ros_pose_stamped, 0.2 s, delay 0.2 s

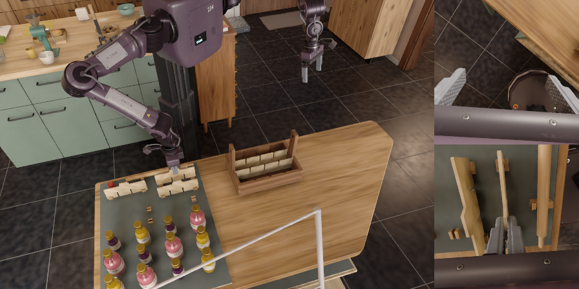R 250 -366 89, 0 0 -100, -81 58 0, 3. L 474 312 282, 17 0 -99, -3 -100 0, 110. Base. Camera 947 -859 1070, -48 52 -71, 77 64 -5
right_pose: {position: {x: 0.2499, y: -0.3659, z: 0.0887}, orientation: {x: -0.458, y: 0.889, z: 0.001, w: 0.001}}
right_gripper: {position: 0.0033}
left_pose: {position: {x: 0.4741, y: 0.3124, z: 0.2824}, orientation: {x: 0.996, y: -0.017, z: 0.085, w: 0.001}}
left_gripper: {position: 0.1100}
base: {forward: 0.0000, left: 0.0000, turn_left: 0.000}

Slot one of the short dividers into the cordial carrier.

right_pose: {position: {x: 0.2663, y: -0.3174, z: 0.1336}, orientation: {x: -0.533, y: 0.846, z: 0.001, w: -0.002}}
right_gripper: {position: 0.0000}
left_pose: {position: {x: 0.4732, y: 0.3123, z: 0.2828}, orientation: {x: 0.996, y: -0.017, z: 0.085, w: 0.001}}
base: {forward: 0.0000, left: 0.0001, turn_left: 0.000}
